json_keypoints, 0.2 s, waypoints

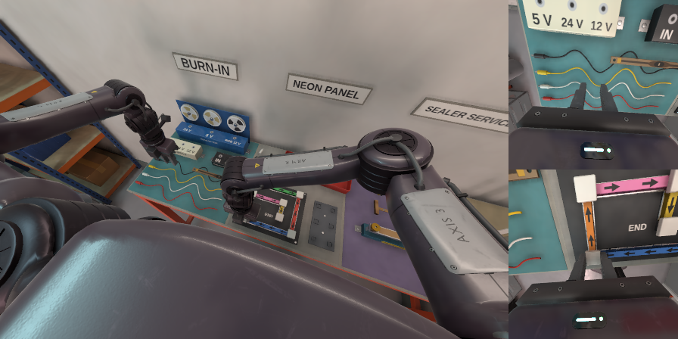R 286 131 855, 0 0 -100, 2 -100 0, 27. L 375 479 923, 0 0 -100, 3 -100 0, 26. Base. Camera 121 29 1475, 51 19 -84, 35 -94 0
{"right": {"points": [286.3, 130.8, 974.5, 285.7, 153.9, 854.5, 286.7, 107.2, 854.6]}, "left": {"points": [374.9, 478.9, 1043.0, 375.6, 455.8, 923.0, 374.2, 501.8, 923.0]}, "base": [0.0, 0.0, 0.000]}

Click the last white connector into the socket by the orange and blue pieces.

{"right": {"points": [286.6, 130.6, 974.9, 285.9, 159.1, 854.8, 287.1, 101.4, 854.9]}, "left": {"points": [374.8, 478.6, 1043.1, 375.5, 455.6, 923.1, 374.2, 501.6, 923.1]}, "base": [0.0, -0.2, 0.000]}
